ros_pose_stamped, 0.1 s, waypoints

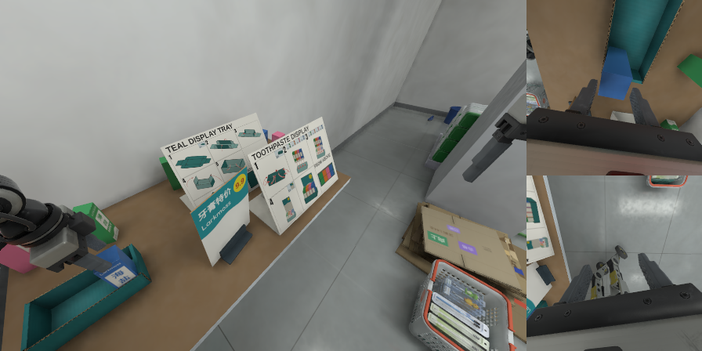R 331 -387 1168, 0 0 -100, -50 -86 0, 75. L 309 361 968, 10 -10 -99, 73 69 0, 54. Base. Head 0 40. Camera 125 0 1355, 77 0 -64, 0 -100 0
right_pose: {position: {x: 0.3310, y: -0.3875, z: 1.1677}, orientation: {x: 0.965, y: -0.262, z: 0.000, w: 0.000}}
right_gripper: {position: 0.0751}
left_pose: {position: {x: 0.3090, y: 0.3614, z: 0.9685}, orientation: {x: 0.395, y: 0.916, z: -0.026, w: 0.066}}
left_gripper: {position: 0.0540}
base: {forward: 0.0000, left: 0.0000, turn_left: 0.000}
head: {pan: 0.000, tilt: 0.699}

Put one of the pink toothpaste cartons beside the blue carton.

right_pose: {position: {x: 0.3308, y: -0.3873, z: 1.1679}, orientation: {x: 0.965, y: -0.261, z: 0.000, w: 0.000}}
left_pose: {position: {x: 0.3088, y: 0.3802, z: 1.0038}, orientation: {x: 0.395, y: 0.916, z: -0.026, w: 0.065}}
head: {pan: 0.013, tilt: 0.696}
